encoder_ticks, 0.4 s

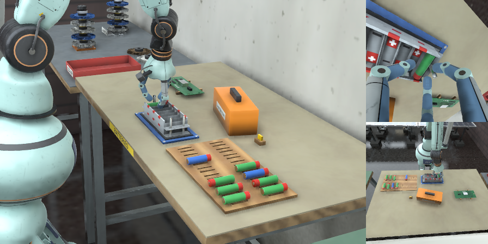R joints -3 20 128 33 27 -116, 363 82 64, 1 26 -97, 1 97 26, 32, tips 0 -33 147, 17 11 146, -17 11 146. Torso joints 289. Base. Camera -205 -1324 629, 39 83 -39, 91 -42 2
2018,2272,3509,2421,2361,726,32,0,-33,147,17,11,146,-17,11,146,289,0,0,2048

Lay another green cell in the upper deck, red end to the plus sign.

2018,2257,3506,2404,2375,744,36,0,-27,147,22,13,146,-22,13,146,289,0,0,2048
